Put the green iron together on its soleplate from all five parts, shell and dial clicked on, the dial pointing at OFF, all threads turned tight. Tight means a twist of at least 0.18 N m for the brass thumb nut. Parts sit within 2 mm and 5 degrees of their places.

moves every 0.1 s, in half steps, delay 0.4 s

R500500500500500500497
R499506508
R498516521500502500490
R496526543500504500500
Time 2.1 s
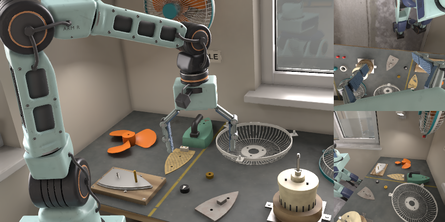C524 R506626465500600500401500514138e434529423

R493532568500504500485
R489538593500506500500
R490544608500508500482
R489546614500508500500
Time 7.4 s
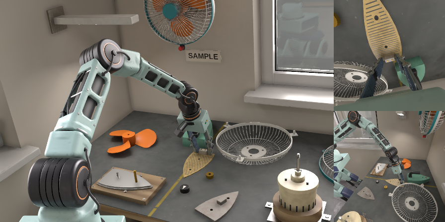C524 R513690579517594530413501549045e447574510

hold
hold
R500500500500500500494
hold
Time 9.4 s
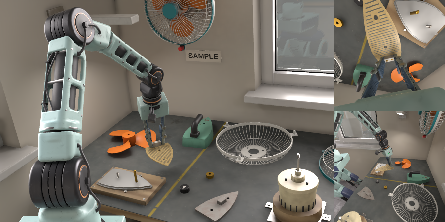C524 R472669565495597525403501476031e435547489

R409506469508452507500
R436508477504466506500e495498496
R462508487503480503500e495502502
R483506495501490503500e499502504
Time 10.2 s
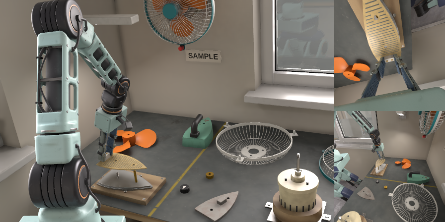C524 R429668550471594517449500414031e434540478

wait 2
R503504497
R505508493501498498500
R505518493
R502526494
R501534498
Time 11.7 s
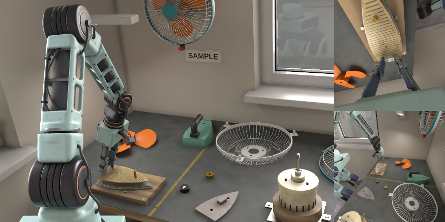C524 R429681548470594516452500412031e437545485

R502500501500500500512
R503496499
R508476497498504499500
R514452491496510500500
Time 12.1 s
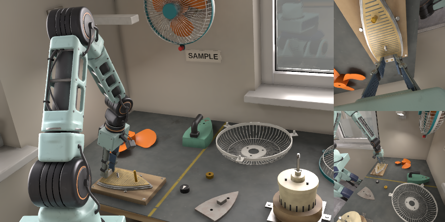C524 R429683548470594516452500412031e438546487

R535440482491520501500
R559442471487534499500
R583450459481548499500
R599460451478558500500
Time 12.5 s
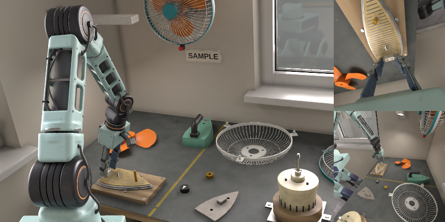C524 R430680548471594516450500413043e437545486

R609478448477562498497
R612492445477564498500e504498495
R609506448480564496500
R611514447481566495500
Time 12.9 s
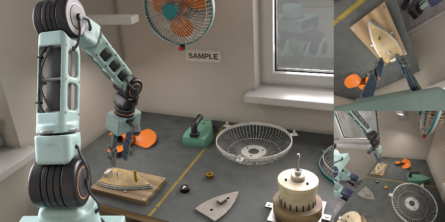C524 R444668541475596514428491431043e436539476

R609522448483564495500
R611528447483566493500
R609530448486566492500
R611532447487566490497
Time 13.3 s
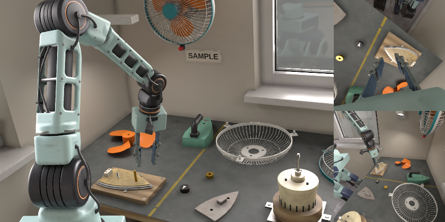C524 R468667529482598510404485475040e437538474

R609532448488566491500e530534544
R609532448490566492500e534540546
R596532454493558491500
R584530460493550491500
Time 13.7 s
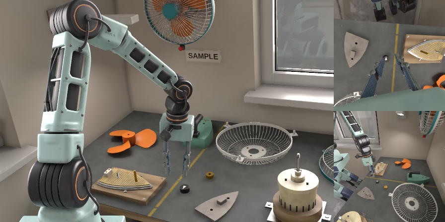C524 R488672519489599506403488519040e443542479

R558524473495536491500
R535518482498522495500
R516510491499510497500
hold
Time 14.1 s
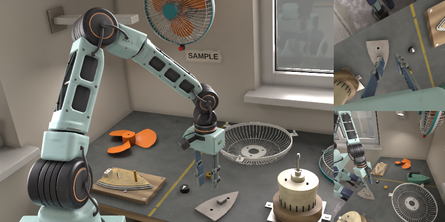C524 R513679507497600502425497566037e451550488

hold
hold
hold
R501510498
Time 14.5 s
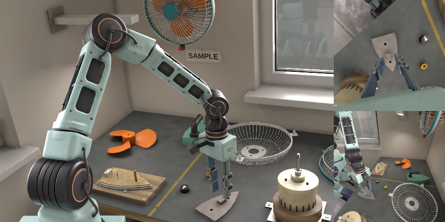C524 R520683503500600500436500577037e455554492

R501520496
R501528496
R501530498
R500524500
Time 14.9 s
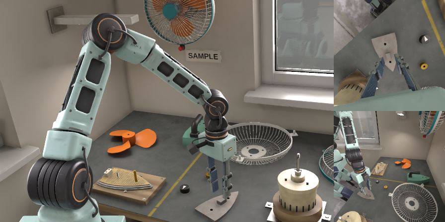C524 R520683503500600500435500576037e455554492

R502514501
R500504500
hold
R500500500
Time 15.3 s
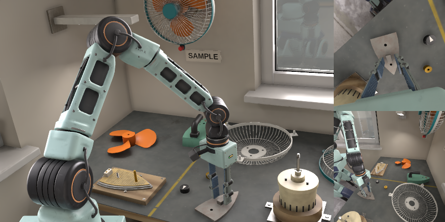C524 R520688503500600499435501576037e458557493

R500500500500500500472
hold
hold
hold
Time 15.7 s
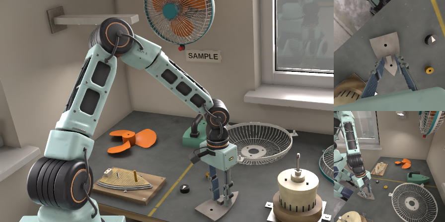C524 R520690502500600500435501576037e459558494

hold
hold
hold
hold
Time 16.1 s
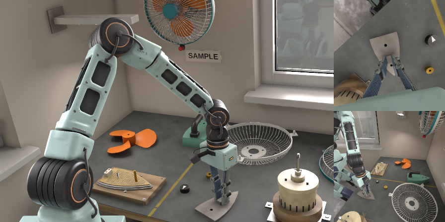C524 R520690502500600500435501576018e459558494

R497470503500502500500
R490440505500504500500
R473428513500512500500
R453432522500522500500
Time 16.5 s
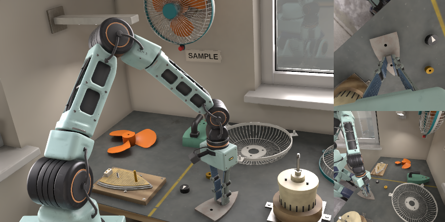C524 R520690502500600500435501576017e459558494

R428442536500534500500e419470492
R410452542500542500500
R399460548500546500500
R397466548499548502500
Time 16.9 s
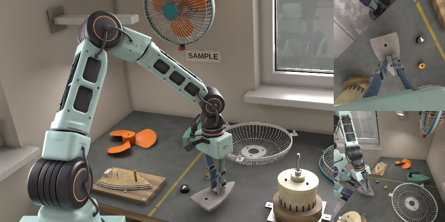C524 R518681504500600500439500579017e453553491

R397472550499548502500
R397478550499548502500e418498491
R394482551499550502500
R394488551499550502500
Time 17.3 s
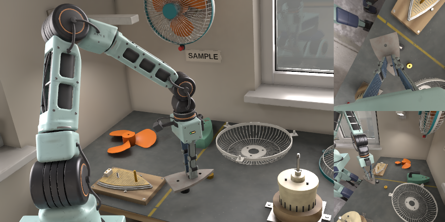C524 R500670513501600500464500593017e434546488

R395496549501548503500
R397500548502548501500
R406506542500544500500e433524501
R421510536499536502500e443528508
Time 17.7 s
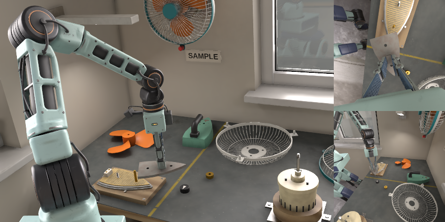C524 R477666524501600500501500600017e416545485

R444514527501526503500
R466512517501516503500
R484506507502508501500
hold
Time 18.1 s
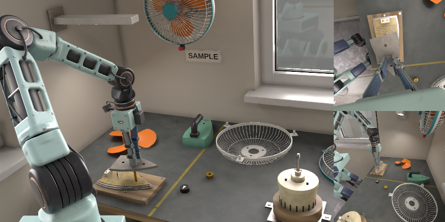C524 R453666535501600500538500592017e400549484

hold
hold
hold
R500496500
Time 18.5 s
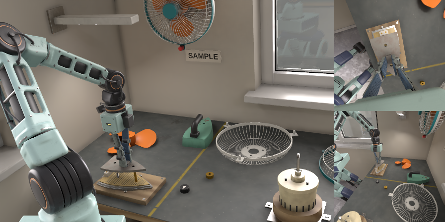C524 R447669538501600500548500588017e393552485

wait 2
R502502501
R502508501
R500514500
R498520499
R500526500
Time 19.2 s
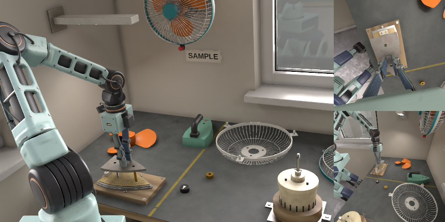C524 R447669538501600500548499588017e394552485

R502530501
R500530500
R500528500502500501500
R500522500
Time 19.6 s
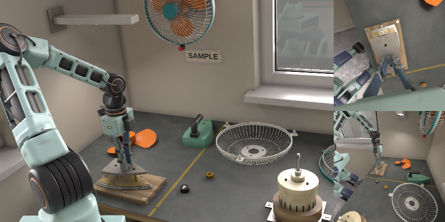C524 R447672538501600500548500588017e394554487

R500512500
R500502500
R500498500
hold
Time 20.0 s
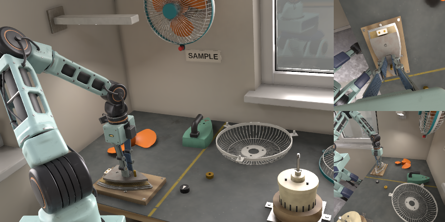C524 R447680538501600500548499588017e394557491

hold
R500500500500500500511
hold
hold
hold
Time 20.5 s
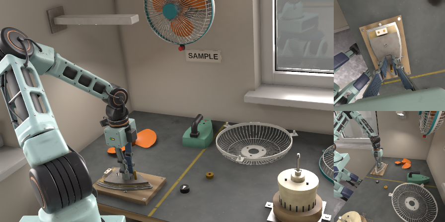C524 R447682538500600501548499588017e395557492

R501484498
R503452499
R511430500500490500500e501472466
R523424501500474500500
